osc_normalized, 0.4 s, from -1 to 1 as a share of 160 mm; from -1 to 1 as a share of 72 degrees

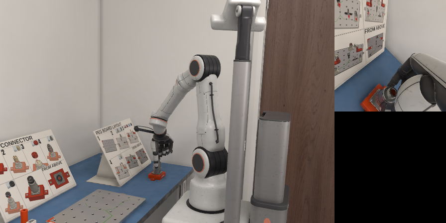R 427 -350 80, 0 0 -100, 25 -97 1, 20, tips 22 37 177, 22 96 178, 9 62 105, -14 57 94, -30 55 85. Base. Camera -217 1196 614, 36 -92 -15, -93 -36 3

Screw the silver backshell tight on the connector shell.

[-0.002, 0.000, -0.004, 0.001, 0.000, -0.109, 0.96, 0.005, 0.116, -0.036, 0.014, -0.110, -0.029, 0.004, -0.004, -0.030, 0.000, -0.001, -0.025, 0.009, 0.002, -0.021, 0.000, 0.000, 0.000]
